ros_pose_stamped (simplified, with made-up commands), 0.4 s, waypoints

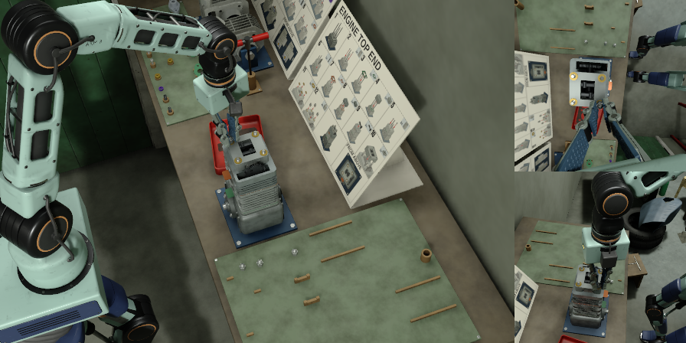R 440 173 252, 0 0 -100, -94 -33 0, 12. Base. Camera 258 -830 1469, 14 58 -80, 95 -31 -7
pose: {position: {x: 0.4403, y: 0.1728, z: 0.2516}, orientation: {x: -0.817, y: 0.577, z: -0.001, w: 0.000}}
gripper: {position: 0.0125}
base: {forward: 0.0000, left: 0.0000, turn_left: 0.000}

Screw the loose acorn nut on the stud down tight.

pose: {position: {x: 0.4403, y: 0.1728, z: 0.2517}, orientation: {x: -0.781, y: 0.624, z: -0.001, w: 0.000}}
gripper: {position: 0.0000}
